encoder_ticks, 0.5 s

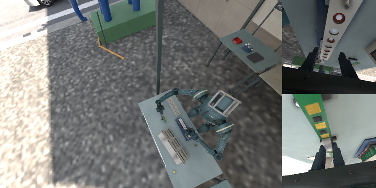R joints 50 45 -46 69 96 -84 -79, 534 -262 68, 0 61 -79, -100 0 -1, 17. L joints 40 43 -53 126 76 -73 -23, 343 45 113, 0 -61 -79, 100 0 -1, 50. Torso joints 394. Base. Camera 812 148 1743, -7 -45 -89, -92 37 -12
2622,2556,1527,2829,3145,1094,1151,17,2503,2542,1448,3482,2910,1220,1781,50,394,0,0,2048

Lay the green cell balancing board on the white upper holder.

2611,2588,1509,3118,3129,1144,1410,12,2497,2711,1569,3429,3123,1201,1591,60,394,0,0,2048
